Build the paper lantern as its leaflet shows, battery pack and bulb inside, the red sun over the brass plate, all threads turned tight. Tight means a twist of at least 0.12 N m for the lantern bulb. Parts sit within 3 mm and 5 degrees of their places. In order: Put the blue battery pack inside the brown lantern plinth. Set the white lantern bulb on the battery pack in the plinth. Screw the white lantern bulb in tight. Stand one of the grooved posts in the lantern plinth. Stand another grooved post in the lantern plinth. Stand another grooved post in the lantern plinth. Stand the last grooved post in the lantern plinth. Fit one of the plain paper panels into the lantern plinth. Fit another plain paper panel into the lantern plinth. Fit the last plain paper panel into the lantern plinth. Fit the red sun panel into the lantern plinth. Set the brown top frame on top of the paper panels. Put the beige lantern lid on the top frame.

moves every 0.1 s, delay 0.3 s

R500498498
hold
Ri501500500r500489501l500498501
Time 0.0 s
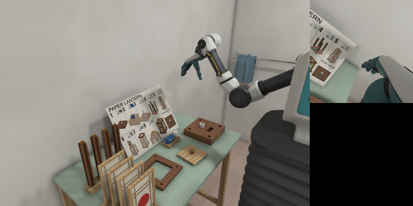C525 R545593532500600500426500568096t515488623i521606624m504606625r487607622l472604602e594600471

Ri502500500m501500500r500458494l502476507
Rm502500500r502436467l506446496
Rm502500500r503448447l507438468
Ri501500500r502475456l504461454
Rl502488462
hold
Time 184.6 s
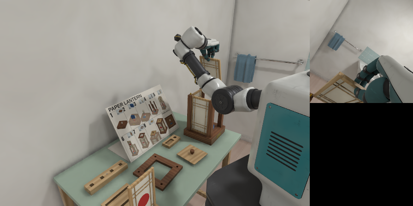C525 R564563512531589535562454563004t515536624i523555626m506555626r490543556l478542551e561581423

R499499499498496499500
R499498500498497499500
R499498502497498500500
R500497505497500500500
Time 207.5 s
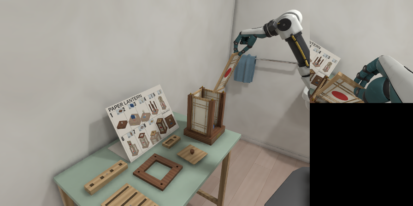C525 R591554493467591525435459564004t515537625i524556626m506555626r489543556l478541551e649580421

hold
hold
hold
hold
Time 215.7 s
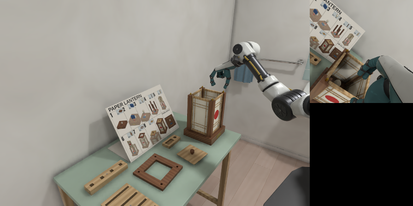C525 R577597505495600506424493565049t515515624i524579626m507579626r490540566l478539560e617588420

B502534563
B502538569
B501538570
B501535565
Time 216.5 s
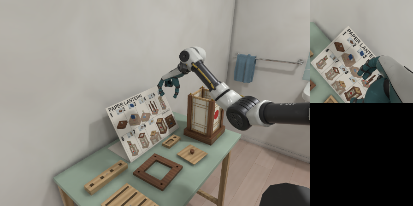C525 R505597477494600504409493540049t515515624i524579626m507579626r490540566l478539560e572588409

hold
hold
hold
hold
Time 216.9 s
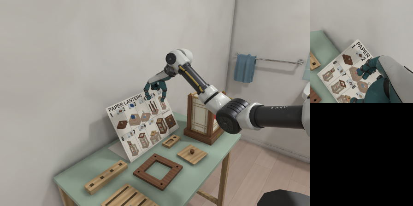C525 R494597470493600504407493535049t515515624i524579626m507579626r490540566l478539560e561588404

hold
hold
hold
R502502497
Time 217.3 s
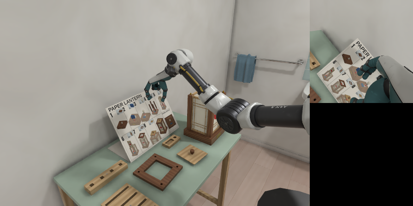C525 R494597470493600504407493535049t515515624i524579626m507579626r490540566l478539560e561588404

R502507493500501500500
R503516487500502499500
R505524482500503499500
R507535476499504499500
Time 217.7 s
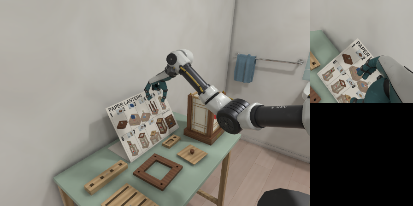C525 R495598470493600503407492535049t515515624i524579626m507579626r490540566l478539560e561588404

R508541473499505499500
R509546471499506499500
R509547470499506499500
R509547469499506499500
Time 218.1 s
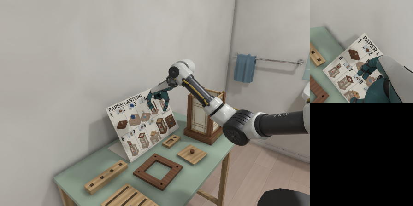C525 R497609463495600503408494540049t515515624i524579626m507579626r490540566l478539560e566597401

R509547469499506499500
R509547469499506498500
R509547469499506498500
R509546469499506499500
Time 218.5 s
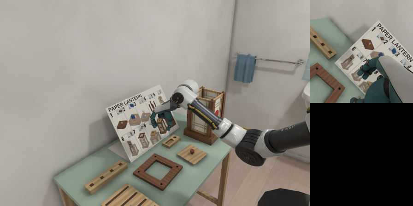C525 R500628452496600503412495547049t515515624i524579626m507579626r490540566l478539560e575612391

R509546469499506499500
R509544470499505499500
R508542471499505499500
R507537476499504499500
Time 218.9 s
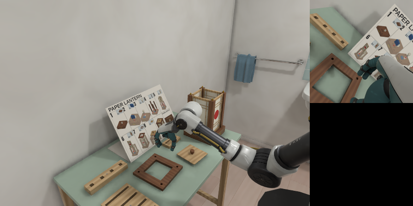C525 R504647440498600501416498554049t515515624i524579626m507579626r490540566l478539560e581622379

R505530482500504499500
R503520490
R502513494
R500505498
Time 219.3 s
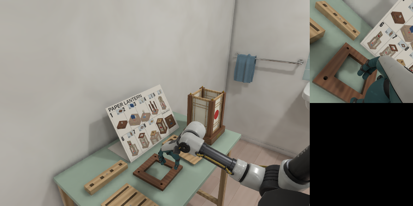C525 R507663430499600500420500559049t515515624i524579626m507579626r490540566l478539560e585629366

hold
hold
hold
hold
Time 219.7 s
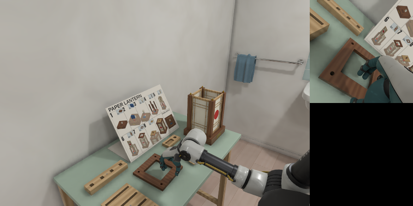C525 R507668429500600500421500561049t515515624i524579626m507579626r490540566l478539560e586630362

hold
R500499499
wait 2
R500500499
R499503499
R499506499499500500500
R499509499
R500511500
